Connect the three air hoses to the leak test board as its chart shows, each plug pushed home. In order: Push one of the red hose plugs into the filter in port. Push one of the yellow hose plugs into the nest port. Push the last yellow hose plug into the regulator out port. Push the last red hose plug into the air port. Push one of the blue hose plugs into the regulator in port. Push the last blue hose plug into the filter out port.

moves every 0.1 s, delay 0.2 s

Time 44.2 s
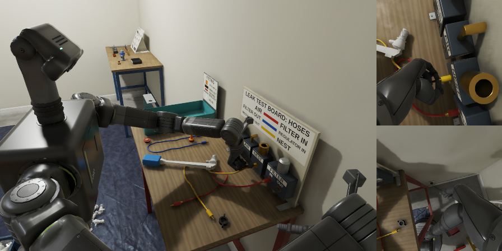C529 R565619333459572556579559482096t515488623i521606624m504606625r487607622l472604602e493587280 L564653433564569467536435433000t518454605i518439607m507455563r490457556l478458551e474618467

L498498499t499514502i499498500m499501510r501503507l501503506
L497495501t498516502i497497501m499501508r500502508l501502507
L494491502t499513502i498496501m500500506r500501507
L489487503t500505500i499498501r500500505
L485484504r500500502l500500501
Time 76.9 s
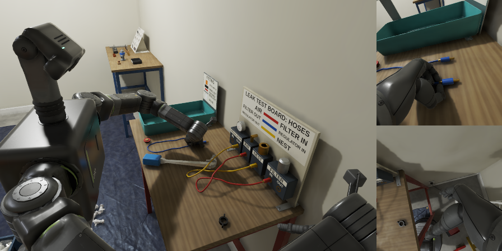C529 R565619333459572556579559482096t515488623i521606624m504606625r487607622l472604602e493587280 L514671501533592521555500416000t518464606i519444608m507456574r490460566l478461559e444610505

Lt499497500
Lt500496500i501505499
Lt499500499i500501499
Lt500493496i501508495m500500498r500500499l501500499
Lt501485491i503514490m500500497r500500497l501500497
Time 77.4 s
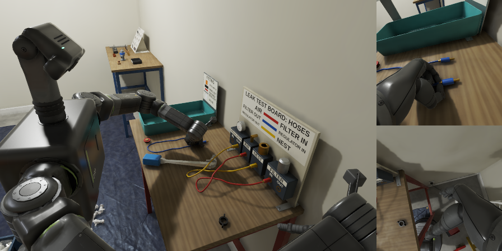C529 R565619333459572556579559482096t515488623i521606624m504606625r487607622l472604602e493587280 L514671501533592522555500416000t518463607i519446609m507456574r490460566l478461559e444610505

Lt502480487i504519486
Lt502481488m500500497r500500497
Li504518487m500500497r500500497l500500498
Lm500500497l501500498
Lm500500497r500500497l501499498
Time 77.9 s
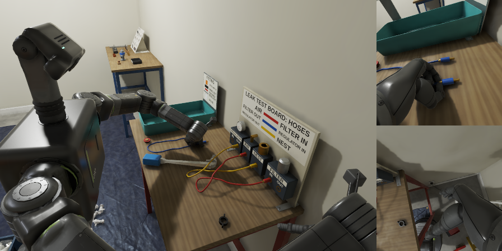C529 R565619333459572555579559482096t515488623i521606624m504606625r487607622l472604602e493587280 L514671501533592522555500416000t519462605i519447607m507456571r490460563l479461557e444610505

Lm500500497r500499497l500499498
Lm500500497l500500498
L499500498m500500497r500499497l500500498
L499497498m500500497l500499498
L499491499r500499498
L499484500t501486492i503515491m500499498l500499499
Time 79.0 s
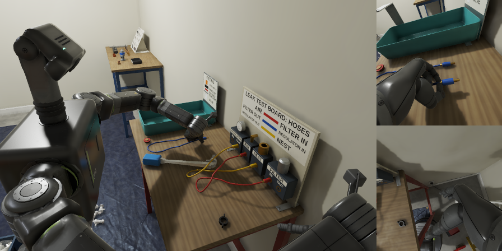C529 R565619333459572555579559482096t515488623i521606624m504606625r487607622l472604602e493587280 L514663501533592521555500416000t518462606i519447608m507455562r490458556l478458551e444606506

L507463481481500483500r500499500
L510475477476501483500t500490495i502510494e486492508
L513485475473502485500t501491496i502509495
L515494476470505489500t501490495i502510494
L516504477470508494500t501488494i502512493m500500501
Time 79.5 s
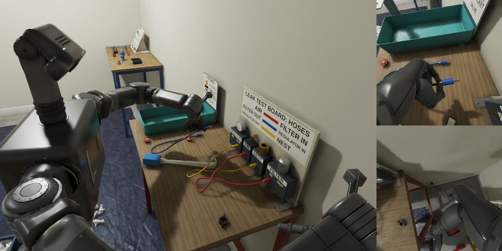C529 R565619333459572556579559482096t515488623i521606624m504606625r487607622l472604602e493587280 L517645493552586499551468420000t518462606i519447608m507455562r490457556l478458551e438601511

L519511480471511497500t501486492i503514491
L521517481471513498500t501485491i503515490
L525522484476513498500t502483489i504517488
L528527489484509498500t502481488i504519487
L527526493491505499500
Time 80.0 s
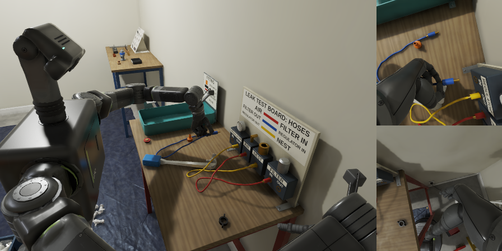C529 R565619333459572555579559482096t515488623i521606624m504606625r487607622l472604602e493587280 L527645481557567452536428441000t518462606i519447608m507455563r490457556l478458551e434603512

L520519498
L511509500
Lt501485491i503515490m500500499
Lt500489494i502511493m500499499r500499499
L499500500t500491495i502509494
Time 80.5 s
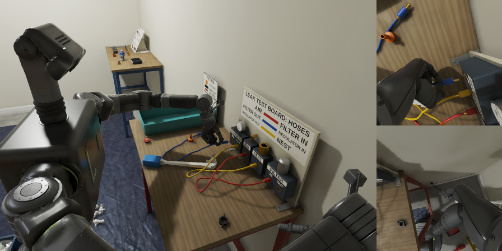C529 R565619333459572555579559482096t515488623i521606624m504606625r487607622l472604602e493587280 L538655478553558437531418451000t518462606i519447608m507455563r490457556l478458551e441609507

hold
L499500500
L499499504m500501501r500500501
L500498508
L501498508
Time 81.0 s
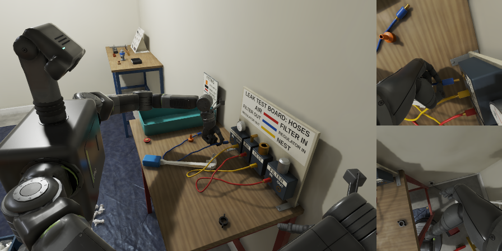C529 R565619333459572555579559482096t515488623i521606624m504606625r487607622l472604602e493587280 L539655478553558438531419451000t518462606i519447608m507454562r490456555l478458550e442609506

L503499504
L504500501
L504500501
L504500501
L504500500
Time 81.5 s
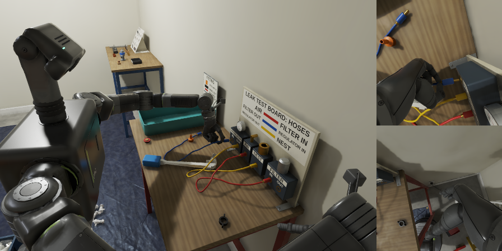C529 R565619333459572555579559482096t515488623i521606624m504606625r487607622l472604602e493587280 L540654481553558438530419451000t518462606i519447608m507455563r490456556l478458551e443609506

L502500498500496500500e507498497
L501500496500491499500
L501500495500488499500t501489494i503511493
L502500494500489499500t501487493i503513492
L502501496500492500500t501485491i503515490
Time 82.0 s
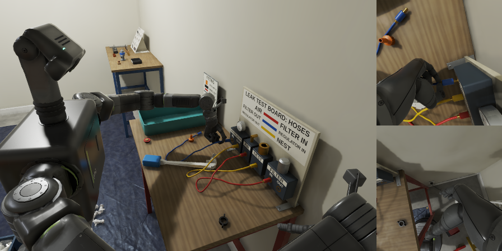C529 R565619333459572555579559482096t515488623i521606624m504606625r487607622l472604602e493587280 L542654481556558440533419452000t518462606i519447608m507455563r490456556l478458551e444608506

Lt502483490i504516489
Lt502482488i504518487
L500500500t502481488i504519487
hold
L502500501
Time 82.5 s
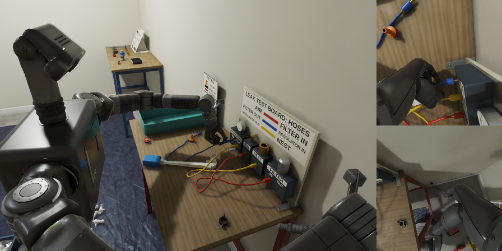C529 R565619333459572555579559482096t515488623i521606624m504606625r487607622l472604602e493587280 L543654479562557447538418456000t518462606i519447608m507455563r490456556l478458551e444609506

L504500502
L506499502500501500500
L508500503
L509501503
L510500505
L510500504
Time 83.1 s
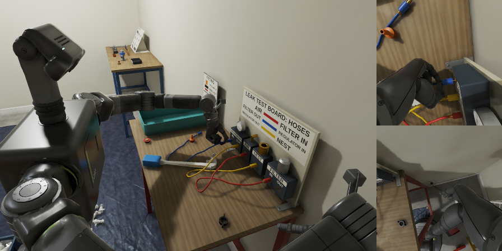C529 R565619333459572556579559482096t515488623i521606624m504606625r487607622l472604602e493587280 L544655480561558446537418456000t518462606i519447608m507455563r490456556l478458551e445609505

hold
L508498503
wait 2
L505497502
L504496501
L507496502
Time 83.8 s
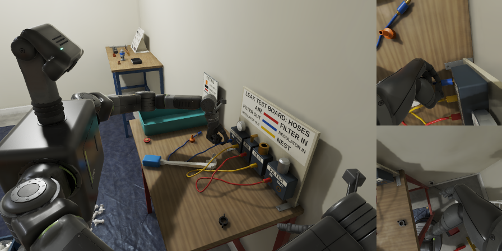C529 R565619333459572556579559482096t515488623i521606624m504606625r487607622l472604602e493587280 L545655480561558446538419456000t516461605i519448607m507455563r490456556l478458551e447609504

L511496504
L512496505
L510498504
L510498505
hold
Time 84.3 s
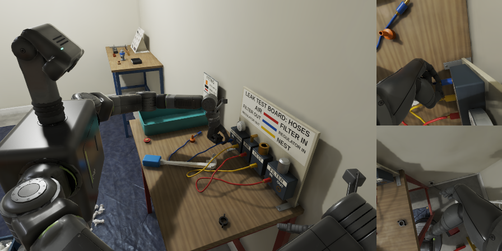C529 R565619333459572556579559482096t515488623i521606624m504606625r487607622l472604602e493587280 L546654480561558446538419456000t516461605i519448607m507455563r490456556l478458551e447609503

hold
L503497500
L497497497t503488492i502511492m500500502r500501501l500501501
L496498496t502500499i500499498m500501504r500503505l501502505
L496498497t501508501i498490501m499500508r500502506l501502506
L494495499t501510501i498488501m499499507l501502507
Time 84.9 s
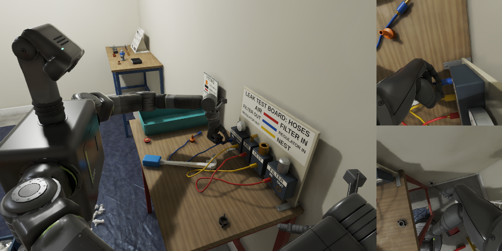C529 R566619333459572555579559482096t515488623i521606624m504606625r487607622l472604602e493587280 L546654480562558447538419456000t516461605i519448607m507455563r490456556l478458551e447609504

L491492502t501510502i498488502m500500503r500500503
L487489505t501504501m500500502r500500502
L486487507t500501500i499499500m500500502r500500502l500500502
L484486507t500499500i500502500m500501504r500500502l500500501
L482484507
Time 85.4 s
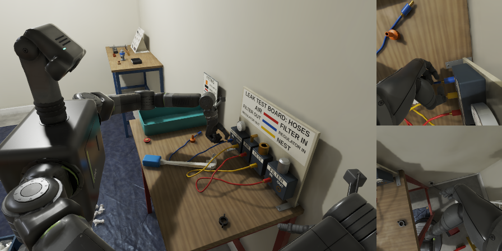C529 R565619333459572556579559482096t515488623i521606624m504606625r487607622l472604602e493587279 L543651481562557446537418456011t518471607i517435608m506456571r490459563l479461559e444608506

L472476512499502500500r500501501
L462467519497504499500r500501501e469482517
L453462526493508498500
L451463530489512496500
L450467533487514494500
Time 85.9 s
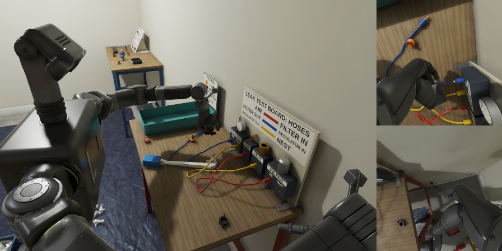C529 R565619333459572556579559482096t515488623i521606624m504606625r487607622l472604602e493587280 L532641486561556444536418456008t518470607i518436608m506457574r490459565l479461560e433603512

L451471536489514494500
L453478538500510499500
L458487537514506505500
L470499530526502508500
L482509522532499509500
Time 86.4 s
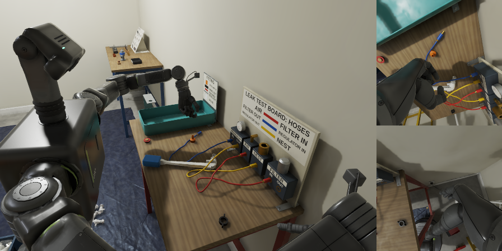C529 R565619333459572555579559482096t515488623i521606624m504606625r487607622l472604602e493587280 L508624502552543426522410463008t518470607i518436608m506457574r490460566l479461560e409593518

L492518515536497508500
L497522511537495505500
L501525508536495503500
L503527506535495502500
L506531504534496502500
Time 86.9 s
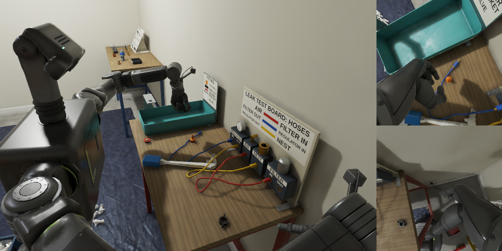C529 R565619333459572555579559482096t515488623i521606624m504606625r487607622l472604602e493587280 L498630515544580459533443425008t518470607i518436608m506457574r490460566l479461560e407591519

L509537503532497501500
L512545503526499501500e530523493
L513550503520499501500
L510543502512500500500
L506531500
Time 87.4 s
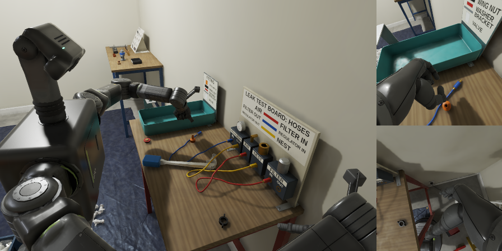C529 R565619333459572555579559482096t515488623i521606624m504606625r487607622l472604602e493587280 L502647520542590508539490409008t518470607i518436608m506457574r490460566l479461560e416599517

L501515500
hold
hold
hold
L505505499500494500500
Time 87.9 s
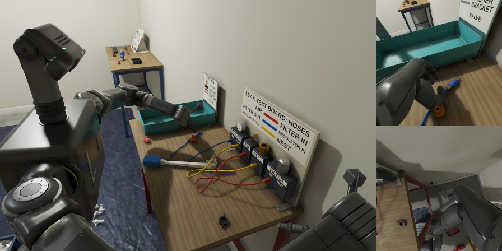C529 R565619333459572555579559482096t515488623i521606624m504606625r487607622l472604602e493587280 L505660521542589518539500408008t518470607i518436608m506457574r490460566l479461560e421605515

L510511499500488500500
L513519498500485500500
L512522499500486500500
L508522499500491500500
L504517499
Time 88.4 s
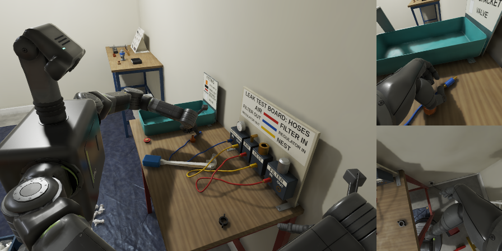C529 R565619333459572555579559482096t515488623i521606624m504606625r487607622l472604602e493587280 L509665521539589524553500415008t518470607i518436608m506457574r490460566l479461560e428609512

L500510499
hold
L498502499
Lt500498500i501503500
Lt500495500i501505500
hold
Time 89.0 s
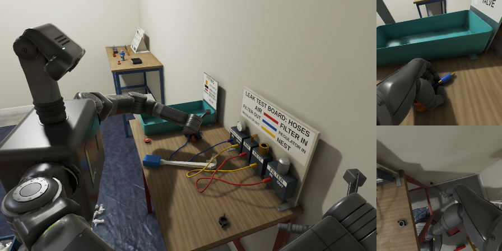C529 R565619333459572556579559482096t515488623i521606624m504606625r487607622l472604602e493587280 L511671521538589526557500418008t518470606i518437608m506457574r490460566l479461560e433614509

Li500505500
Li500505500
Li500505500
Lt499498500i500505500
Lt500497500i501505500
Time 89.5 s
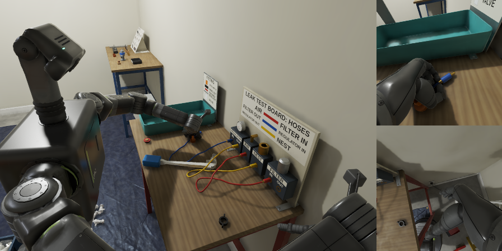C529 R565619333459572555579559482096t515488623i521606624m504606625r487607622l472604602e493587280 L511671521538589526557500418000t518465606i519443608m506457574r490460566l479461560e433614509

Lt500496500i501505500
Li501505499
Lt500498498i500504498
Lt501489494i502511493m500500497r500500498l500500498
Lt502482488i504517487r500500497l501500497
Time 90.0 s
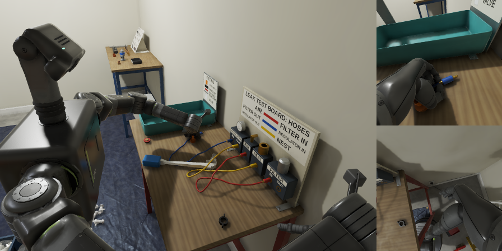C529 R565619333459572555579559482096t515488623i521606624m504606625r487607622l472604602e493587280 L511670521538589526557500418000t518464607i519447609m506457574r490460566l479461560e433614509

Lt503480487i505519486m500500497
Lm500500497r500500497l501499497
Lt502481489i504518487m500500497r500500497
Lt502484491i504515490m500500497l500500498
Lt501488494i502512493m500500497r500500497l500500498
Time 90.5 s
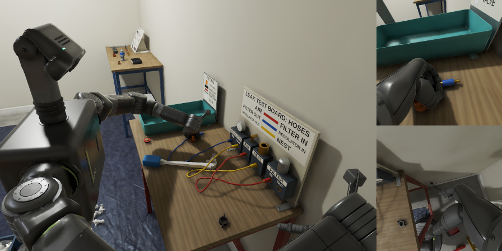C529 R565619333459572555579559482096t515488623i521606624m504606625r487607622l472604602e493587280 L511671521537589526557500418000t518461604i520450606m507457570r490460562l479460556e433614509

Lt501487493i503512492m500500497l500500498
Li503513492m500500497r500499497l500499498
Lt502486492i503513491m500500497l500499498
L499499499t502485492i503514491
L499496499t502484491i504515490m500499498r499499499
